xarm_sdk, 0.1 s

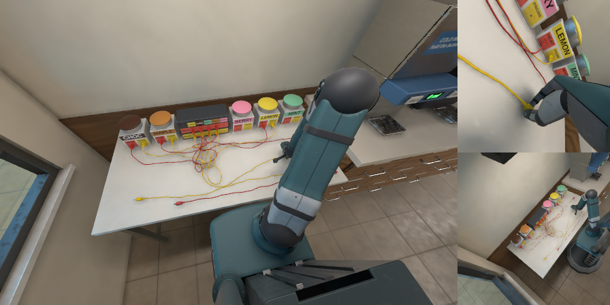R 412 -262 16, -10 -33 -94, 98 -18 -4, 0, tips 16 37 124, 15 60 125, 6 44 68. Base. Head -12 55. Camera 10 158 733, 56 -12 -82, -21 -98 0
arm.set_servo_cartesian([411.6, -262.2, 15.6, -177.4, 20.2, 80.7])
arm.set_gripper_position(0)
arm.move_thumb(15.6, 37.3, 123.8)
arm.move_index(15.5, 60.0, 125.3)
arm.move_middle(6.4, 44.1, 67.9)
base.move(0.0, 0.0, 0.0)
head.move(-12.1, 54.9)

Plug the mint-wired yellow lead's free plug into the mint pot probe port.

arm.set_servo_cartesian([410.5, -261.9, 20.5, -177.0, 20.0, 80.9])
arm.move_thumb(18.4, 60.9, 114.1)
arm.move_index(20.3, 35.4, 114.7)
arm.move_middle(6.4, 44.1, 64.9)
head.move(-11.9, 54.9)
